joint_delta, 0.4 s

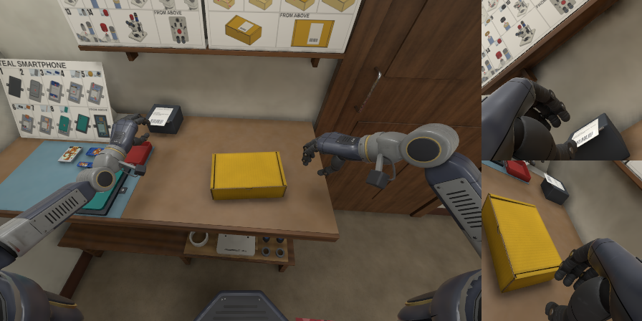R joints 77 64 -74 114 86 -67 -18, 444 -201 162, 15 15 -98, 66 72 21, 30, tips 15 25 125, 21 69 125, 4 69 125, -13 69 122, -27 72 110. L joints 75 65 -105 84 87 20 -20, 637 330 126, 81 -13 -57, -56 9 -82, 24, tips 15 -27 124, 21 -66 125, 4 -67 125, -12 -67 122, -28 -69 109. Torso joints 548. Base. Head 0 50. Camera 110 0 585, 64 0 -77, 0 -100 0

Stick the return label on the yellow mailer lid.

R500499499500499500499501t500500500i500500500m500500500l500500500 L513495484496517547482499t500500500i500500500m500500500l500500500 B500500500
